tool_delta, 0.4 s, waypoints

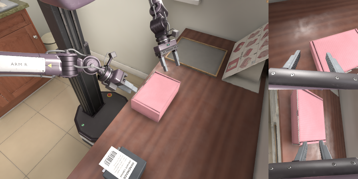R -16 532 441, 72 69 -1, 63 -66 -40, 32. L 185 544 605, 34 76 -56, -84 -2 -54, 70. Base. Camera 679, -1 77 64, 100 1 0

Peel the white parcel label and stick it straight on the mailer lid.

R404502454477499492500 L520520505481484528449 B500500500
